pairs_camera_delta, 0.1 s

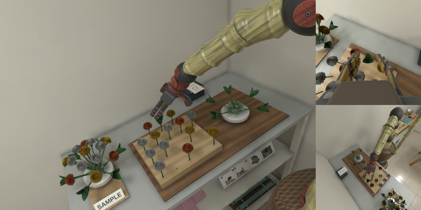R 5 26 947, -36 52 78, 49 -60 63, 58. Base. Camera 761, -20 -78 -59

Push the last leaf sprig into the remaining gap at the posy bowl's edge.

position x=-3 y=+2 z=+0 rotation rx=+0.0 ry=-0.2 rz=+0.3 | base forward=+0 left=+0 turn_left=+0.0
